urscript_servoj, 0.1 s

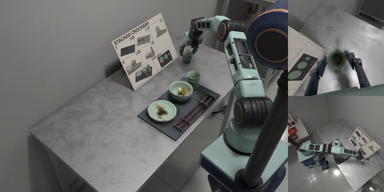R joints 40 67 14 53 -18 36 7, 686 -435 74, 37 -23 -90, -52 -85 0, 68. Torso joints 379. Base. Camera -212 692 1041, 55 -47 -69, -66 -75 -2
servoj([0.6924, 1.1697, 0.2363, 0.9225, -0.3089, 0.6249, 0.1139])
rq_move(129)
set_torso([0.379])
set_base([0.000, 0.000, 0.0000])

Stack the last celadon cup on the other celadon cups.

servoj([0.6948, 1.1385, 0.2388, 0.9369, -0.3039, 0.6435, 0.1122])
rq_move(147)
